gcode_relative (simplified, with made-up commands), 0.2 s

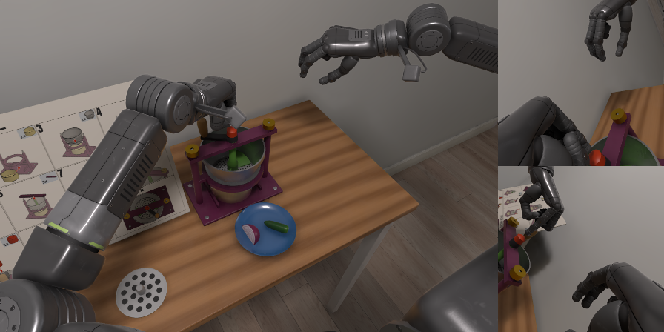R 550 -138 261, 44 25 -87, 47 76 45, 35, tips 15 22 125, 24 71 126, 6 71 125, -10 40 66, -22 39 59. L 536 77 227, 14 -31 -94, -61 72 -33, 0, tips 23 -46 81, 18 -48 125, 6 -44 75, -10 -40 66, -23 -39 61. Base. Camera 73 301 666, 57 -34 -75, -48 -87 2

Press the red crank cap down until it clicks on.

T1 G91 G1 X0.0 Y0.0 Z0.0 A0.0 B0.0 C0.0 S34.6
T2 G91 G1 X0.4 Y-0.1 Z-10.2
T2 M100 (thumb) -1.3 0.9 -0.6
